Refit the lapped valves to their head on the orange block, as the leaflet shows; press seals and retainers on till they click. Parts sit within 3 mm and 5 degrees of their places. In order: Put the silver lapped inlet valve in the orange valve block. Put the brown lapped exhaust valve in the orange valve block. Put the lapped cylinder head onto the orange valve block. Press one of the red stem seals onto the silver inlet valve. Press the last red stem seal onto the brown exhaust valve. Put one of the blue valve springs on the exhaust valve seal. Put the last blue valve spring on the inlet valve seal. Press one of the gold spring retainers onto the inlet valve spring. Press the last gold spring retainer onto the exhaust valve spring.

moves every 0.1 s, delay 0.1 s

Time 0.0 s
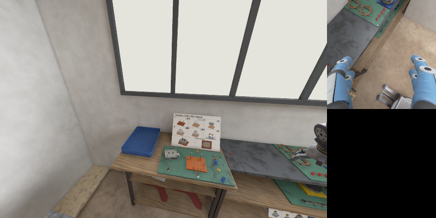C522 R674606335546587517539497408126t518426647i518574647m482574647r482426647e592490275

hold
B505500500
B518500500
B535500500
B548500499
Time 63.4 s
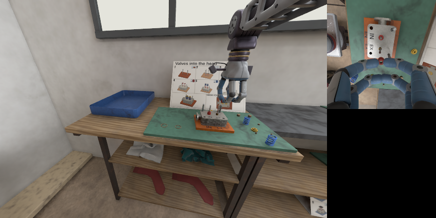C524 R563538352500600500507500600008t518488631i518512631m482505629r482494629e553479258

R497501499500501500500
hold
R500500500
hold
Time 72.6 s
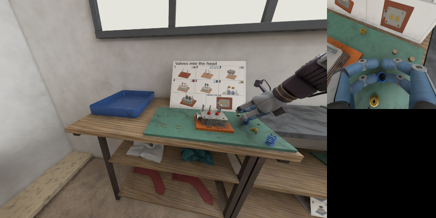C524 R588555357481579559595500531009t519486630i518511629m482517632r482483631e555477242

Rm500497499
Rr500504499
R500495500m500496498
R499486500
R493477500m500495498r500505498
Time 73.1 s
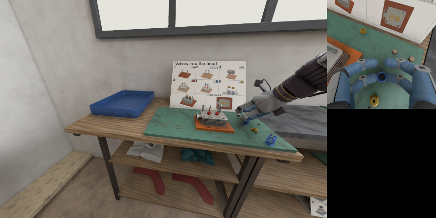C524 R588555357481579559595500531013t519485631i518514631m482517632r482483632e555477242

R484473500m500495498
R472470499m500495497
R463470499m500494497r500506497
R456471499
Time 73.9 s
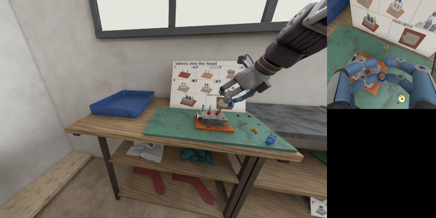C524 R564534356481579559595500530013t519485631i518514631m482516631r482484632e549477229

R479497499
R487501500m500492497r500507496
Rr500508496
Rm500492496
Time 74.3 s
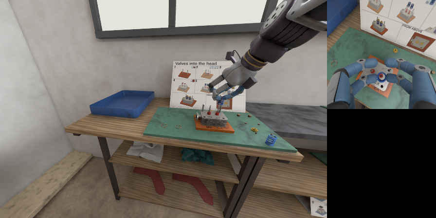C524 R554532356481579559595500530013t519485631i518514631m482516631r482484631e549477226

hold
Rm500491496
R500501500
R500507500r500509496
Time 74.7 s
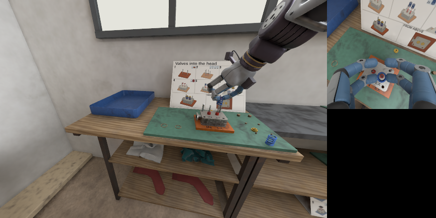C524 R554532356481579559595500530013t519485631i518514631m482516631r482484631e549477226

R500513500m500490496
R500518501
R500520501
R500519500m500490495
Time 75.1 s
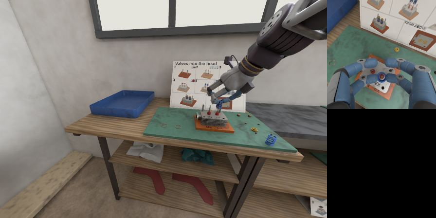C524 R554538356481579559595500530013t519485631i518514631m482516631r482484631e549477227

R500514499r500510496
R500509500
R500507500m500489495
hold
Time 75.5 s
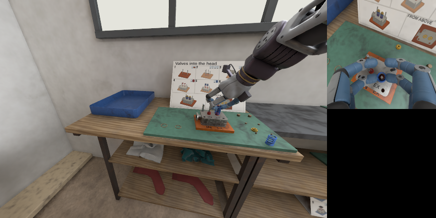C524 R554543356481579559595500530013t519485631i518514631m482516631r482484631e549477228

hold
Rm500489494r500511495
hold
hold
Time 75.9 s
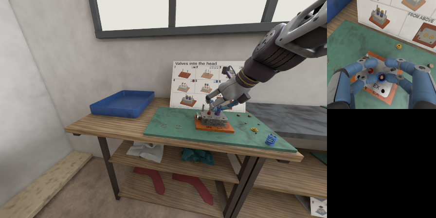C524 R554544356481579559595500530013t519485631i518514631m482516631r482484631e549477228

Rt500496500i500504500m500493495r500507495
Rt500493500i500508500m500497495r500503496
Rm500498496r500502496
Rt500496500m500499497r500501497
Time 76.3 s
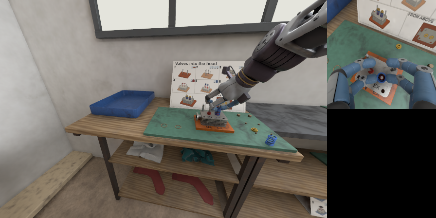C524 R554544356481579559595500530023t519480631i518519631m482516629r482483629e549477228

Rm500500498r500500498
Rm500501499r500499499
Rm500501500r500499500
Rm500502501r500498501
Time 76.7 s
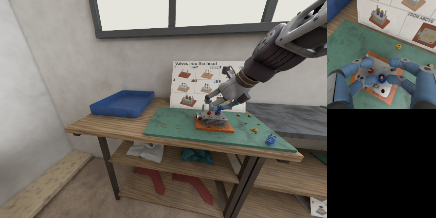C524 R554544356481579559595500530028t519478631i518522631m482518627r482482628e549477228

Rm500503502
Rm500503503r500497502
Rm500503502r500497502
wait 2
R505493495500501500500t500499500i500502500m500502501r500498501
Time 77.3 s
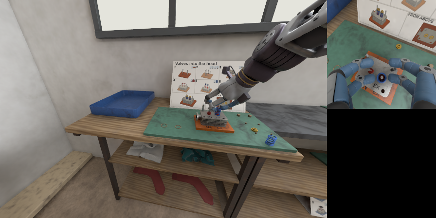C524 R554544356481579559595500530028t519478631i518522631m482521630r482478630e549477228

R511487489r500498500
R520487479
R528494471500501500500m500501500
R535500464499502500500
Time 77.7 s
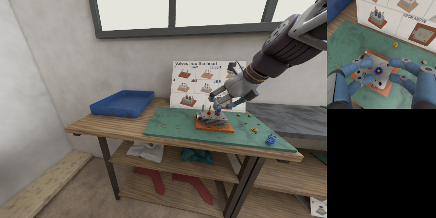C524 R558540352482579559595500530031t519477631i518524631m482523631r482477630e548477224

R538505461
R538510461499502499500
R537512462
R532514467499502500500
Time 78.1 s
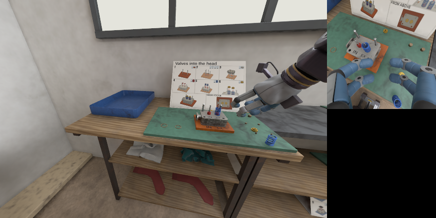C524 R573541337483579559596500528031t519477631i518524631m482524631r482476630e541479216

R527515472
R518514481
R512512488
R505507495
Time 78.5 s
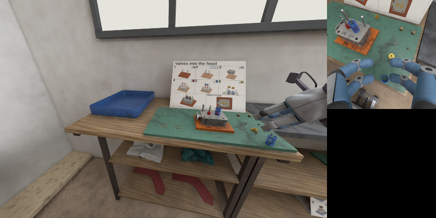C524 R585547325484579559597500526031t519477631i518524631m482524631r482476630e536479217

R502503498
hold
hold
hold
R500506502
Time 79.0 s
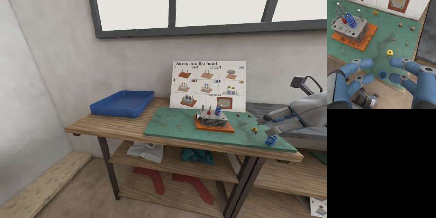C524 R586549324484579559597500526031t519477631i518524631m482524631r482476630e536479217

R501512503
R501515503
R501513501
R500510500
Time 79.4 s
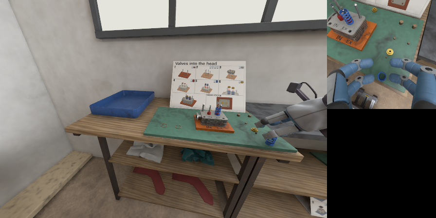C524 R586554325484579559597500526031t519477631i518524631m482524631r482476630e537479219

R500506500
hold
R500501500
hold
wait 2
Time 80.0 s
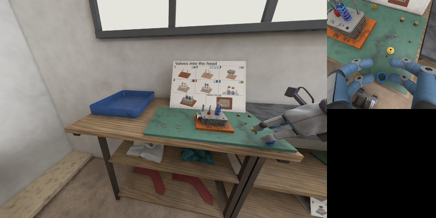C524 R586555325484579559597500526031t519477631i518524631m482524631r482476630e537479219

Rt500504500i500496500m500496500r500503500
Rt500505500i500495500m500495500r500505500
Rt500505500i500495500m500495500
Ri500495500m500495500r500505500
Rt500502500i500495500m500495500r500505500
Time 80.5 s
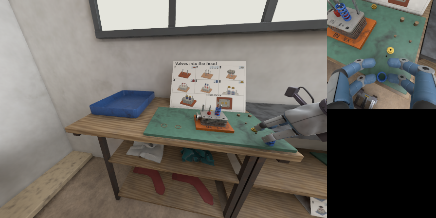C524 R586555325484579559597500526020t519482631i518518631m482518631r482481630e537479219

Rt500502500
Rt500500499i500499500m500499499r500501500
Ri500497498m500496497r500503498
Rt500503498i500493496m500491495r500508496
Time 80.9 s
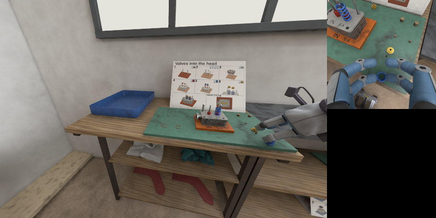C524 R586555325484579559597500526016t519483630i518515631m482517631r482483631e537479219

Rt500506497i500489494m500487494r500512494
Rt500506497m500488494r500512494
Rt500502498i500496498r500511494
Rt500497503i500509505m500499500r500502500
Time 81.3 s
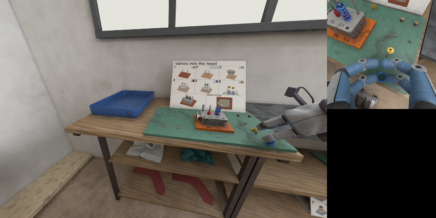C524 R586555325484579559597500526000t519489627i518505625m482515630r482484630e537479219

Rr500502501
Rr500503500
Rm500498500r500504500
Rm500497500
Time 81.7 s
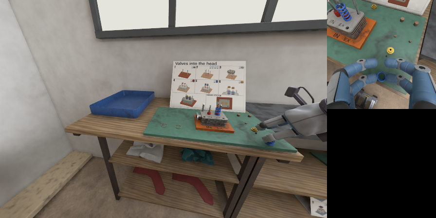C524 R586555325484579559597500526013t519485630i518514630m482517631r482484631e537479219

R500499500r500504499
R499493501
R496486503500498500500m500495498r500504498
R489480509500495500500
R482478515500491500500m500495497r500505498
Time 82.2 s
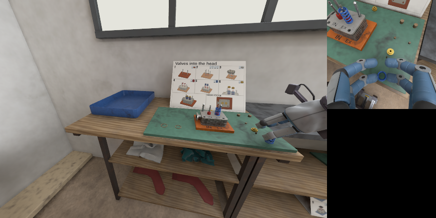C524 R585552326483579559596500527013t519485630i518515630m482517632r482484632e537479218

R474475521500488500500m500495497
R468474525500485500500m500494497
R465474527500483500500m500494497r500505497
R463476529500482500500
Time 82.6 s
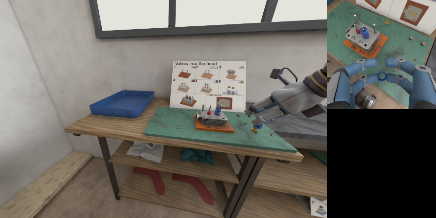C524 R574542334474580554590500544013t519485630i518515630m482516631r482484632e543478221

R462477529500482501500r500506497
R462480530500481501500m500493496
R463483529501482501500
R465487528501483501500
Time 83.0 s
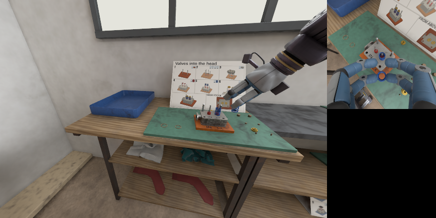C524 R560534344462580547578500563013t519485630i518515630m482516631r482484631e548477228

R469492524501485501500
R475498520500488501500m500493496r500507497
R483504513500492501500
R491508508500495500500m500492496
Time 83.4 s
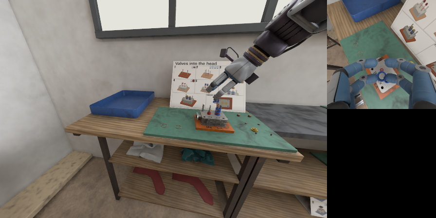C524 R546530355453580537562500578013t519485630i518515630m482516631r482484631e552477240

R496507503r500507496
Rr500508496
hold
Rm500491496
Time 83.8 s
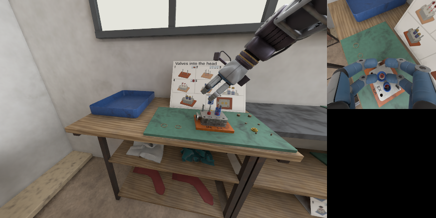C524 R544532356452580536560500580013t519485630i518515630m482516631r482484631e552477242

hold
R501503500
R501509500r500509496
R501516500m500490495
R500520500
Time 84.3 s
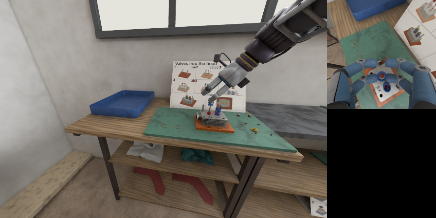C524 R544535356452580536560500580013t519485630i518515630m482516631r482484631e552477242

R500520500
R500516500
R500512500
R500509500m500489495r500510495
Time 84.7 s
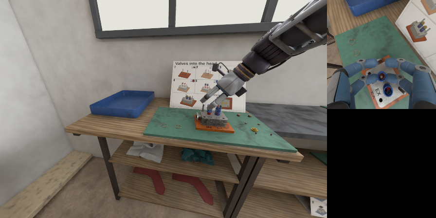C524 R544542356452580536560500580013t519485630i518515630m482516631r482484631e553477243

R500506500
hold
hold
Rt500498500i500502500m500491494r500508495
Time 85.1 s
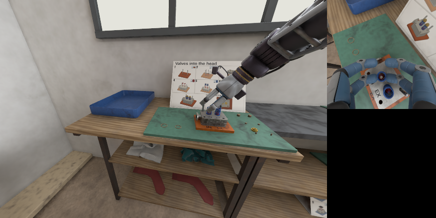C524 R544544356452580536560500580013t519485630i518515630m482516631r482484631e553477243

Rt500494500i500506500m500495495r500504495
Rt500493500i500507500m500498495r500502496
Rm500499496r500501496
Rm500500498r500500498
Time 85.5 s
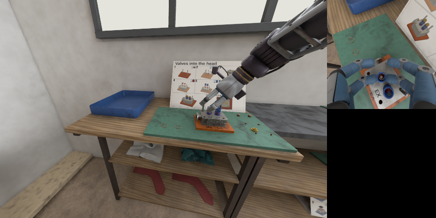C524 R544544356452580536560500580026t519478630i518521630m482516628r482483628e553477243

Rm500501499r500499499
Rm500501500r500498500
Rm500502501r500498501
Rm500503502r500497502
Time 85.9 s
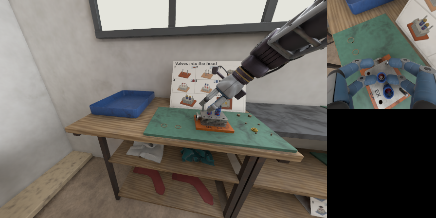C524 R544544356452580536560500580028t519478630i518522630m482517627r482482627e553477243

Rm500504503r500497503
hold
hold
R500491501t500504500i500497500m500498500r500503500
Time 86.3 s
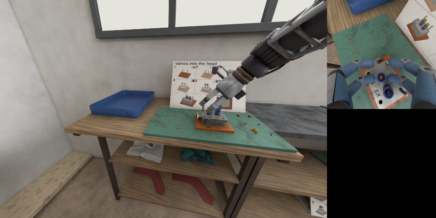C524 R544544356452580536560500580028t519478630i518522630m482521630r482479630e553477243

R502482503500502501500t500504499i500497499m500497499r500503499
R505477509501504501500t500502500i500499500m500499500r500501500
R509480515500507500500i500499500m500499500r500501500
R513489523500510500500t500502499i500495498m500495498r500505498
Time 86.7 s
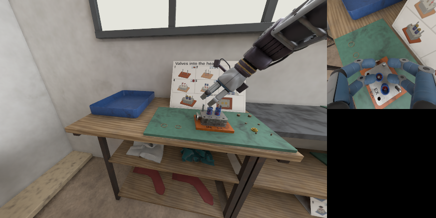C524 R546537358452579538563500578023t519481630i518520630m482519630r482481630e553477243

R516500530500513500500t500500501i500499500m500499500r500501500
R519511535501515500500t500501500i500498500m500498500r500502500
R520518538501516500500t500500501i500501502m500502502r500498502
R520523536501516500500i500501501
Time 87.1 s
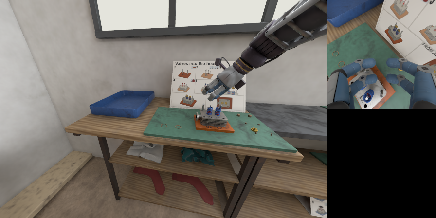C524 R553538371460579546576500565020t519482630i518517630m482517630r482483630e554478250

R518526533501515500500
R515524527501513500500r500499500
R512522522501510500500
R508517514501506500500
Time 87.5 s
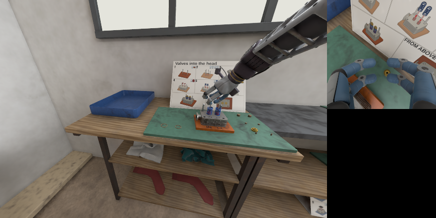C524 R560548384469579553587501549021t519482631i518518631m482519631r482482631e557480259

R505514508500504500500
R502508503
R500503501
hold
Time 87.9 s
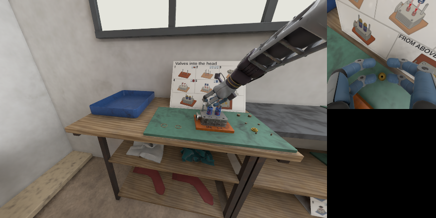C524 R562552387472579555589501545021t519482631i518518631m482519631r482481631e558481263

hold
R500506500t500502500i500498500m500498500r500502500
R500512501t500505500i500495500m500495500r500505500
R500515501t500501499i500498499m500498499r500502499
R500513500t500503498i500495497m500494497r500505497
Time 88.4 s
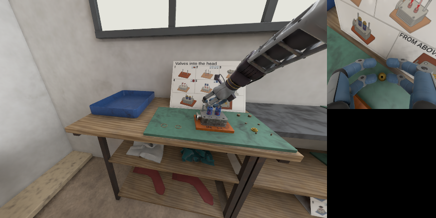C524 R561555387472579555589501545017t519484631i518517631m482517631r482483631e558481264

Rt500501500i500498500m500498500r500502500
R500504499t500501499i500497499m500497499r500503499
Rt500503498i500493497m500494497r500507497
R500500500t500499501i500501501m500501501r500499501
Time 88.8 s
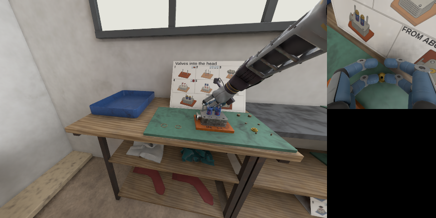C524 R561558387472579555589501545010t519486629i518512629m482513629r482487629e558481265

Rt500501500i500499500m500497499r500503499
Rt500500502i500501503m500501501r500498501
Rt500500501i500501502m500501501r500499501
Rt500502499i500498499m500497499r500503499
Rt500505497i500493496m500492496r500509496
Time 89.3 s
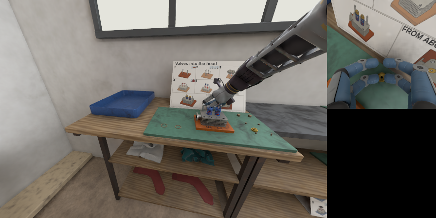C524 R561558387472579555589501545008t519487630i518511630m482513630r482487630e558481265

Rt500501500i500499500m500499500r500500501
Rt500500501i500500501m500498500r500502500
Rt500502500i500497499m500493497r500506497
Rt500505497i500492495m500490494r500510494
Ri500494496m500491495r500509495
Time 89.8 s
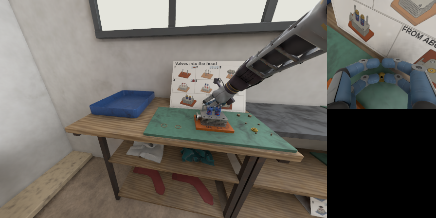C524 R562558387472579555589501545002t519490630i518508629m482512630r482488630e558481265

Rt500498502i500505503m500498500r500502500
Rr500503500
hold
R500496499m500497500
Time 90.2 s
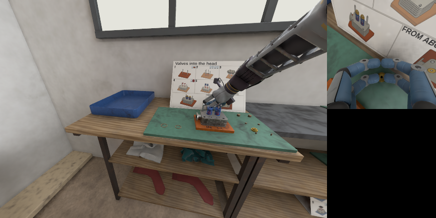C524 R562558387472579555589501545003t519490630i518509630m482512631r482488631e558481265

R499489497r500503499
R496480490r500504499
R491474481m500496498
R487469470
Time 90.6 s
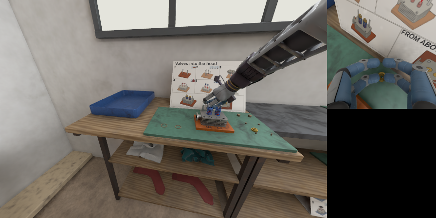C524 R561554385472579555589501545004t519490631i518510630m482512632r482488631e557480262

R483467463r500504498
R482466458m500495497
R481469456500499500500r500505497
R482474458
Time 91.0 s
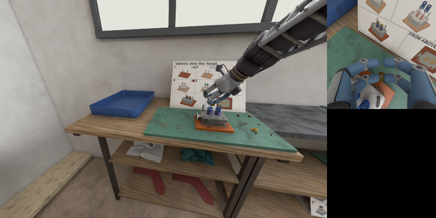C524 R555541371472579555589500545004t519490631i518510630m482512632r482488632e553477245

R484482464m500495496
R488492472m500494496
R492501482r500506496
R495506491
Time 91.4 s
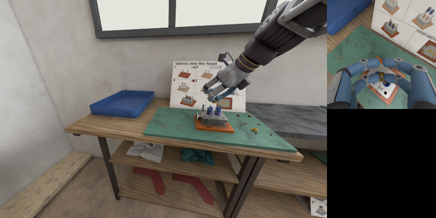C524 R548533356472578555589500546004t519490631i518510630m482512631r482488632e550477229

hold
R500501499m500493496
Rr500507496
Rr500507495
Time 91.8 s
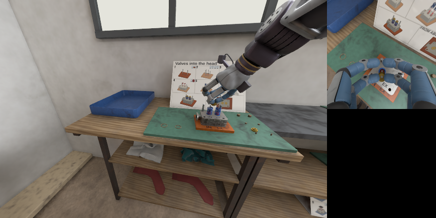C524 R547535354471579555589500546004t519490631i518510630m482512631r482488632e549477227

hold
R500500501m500492495r500508495
R499501503
R498502505
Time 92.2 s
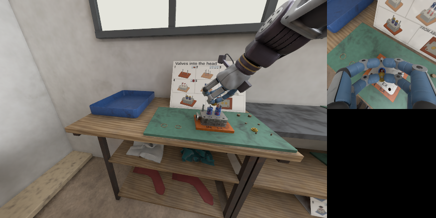C524 R547535354471579555589500546004t519490631i518510630m482512631r482488631e549477227

R497502506r500509495
R497501506m500491495
R498502505
R498503504
